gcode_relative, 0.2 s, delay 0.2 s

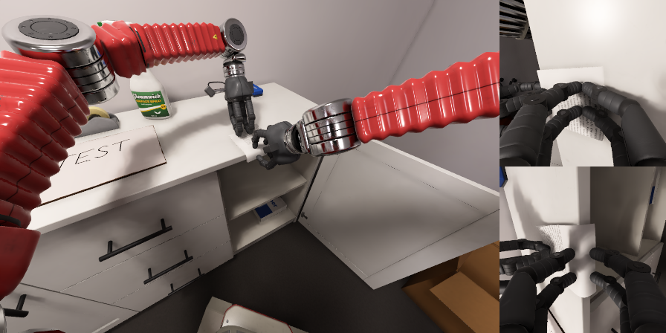R 562 89 823, 52 52 -67, -48 -48 -74, 18, tips 19 -17 147, 18 17 147, -18 17 147, -18 -17 147. L 617 164 838, -33 -25 -91, 73 55 -41, 0, tips 18 6 146, 18 -8 146, -18 -7 146, -18 7 147. Head 16 44. Camera 190 23 1119, 69 20 -70, 28 -96 0

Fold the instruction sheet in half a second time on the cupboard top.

T1 G91 G1 X-3.5 Y-3.7 Z2.1 A4.8 B-4.9 C-0.2 S6.8
T1 M100 (thumb) 0.0 2.8 0.0
T1 M100 (index) 0.0 -1.5 0.0
T1 M100 (middle) 0.0 -1.7 0.0
T1 M100 (ring) 0.0 2.0 0.0
T2 G91 G1 X-6.1 Y-5.9 Z-0.7
